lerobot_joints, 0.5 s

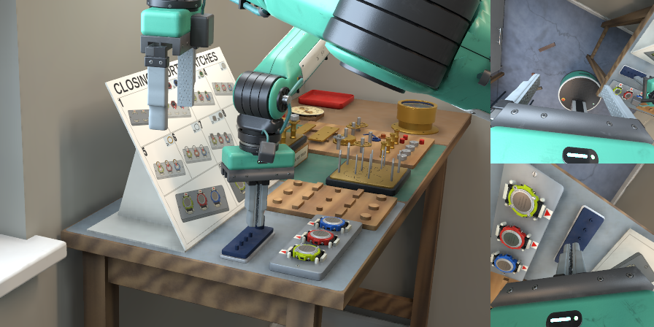R joints 105 26 -119 101 -80 67 132, 574 -101 51, 1 0 -100, 89 46 0, 3. L joints 117 37 -100 86 -69 97 -132, 629 217 309, 0 0 -100, 0 -100 0, 110. Torso joints 580. Base. Camera 373 1141 545, 17 -94 -30, -98 -19 4
{"right_j1.pos": 105.1, "right_j2.pos": 26.2, "right_j3.pos": -118.6, "right_j4.pos": 100.7, "right_j5.pos": -80.4, "right_j6.pos": 66.5, "right_j7.pos": 131.6, "right_grip.pos": 3, "left_j1.pos": 116.8, "left_j2.pos": 37.4, "left_j3.pos": -100.5, "left_j4.pos": 86.3, "left_j5.pos": -69.4, "left_j6.pos": 97.4, "left_j7.pos": -131.7, "left_grip.pos": 100, "t1.pos": 579.6, "forward.pos": 0.0, "left.pos": 0.0, "turn_left.pos": 0.0}

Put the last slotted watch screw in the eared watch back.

{"right_j1.pos": 105.2, "right_j2.pos": 24.3, "right_j3.pos": -115.7, "right_j4.pos": 110.4, "right_j5.pos": -83.5, "right_j6.pos": 67.7, "right_j7.pos": 108.9, "right_grip.pos": 4, "left_j1.pos": 116.8, "left_j2.pos": 37.4, "left_j3.pos": -100.5, "left_j4.pos": 86.3, "left_j5.pos": -69.5, "left_j6.pos": 97.4, "left_j7.pos": -131.8, "left_grip.pos": 100, "t1.pos": 579.6, "forward.pos": 0.0, "left.pos": 0.0, "turn_left.pos": 0.0}
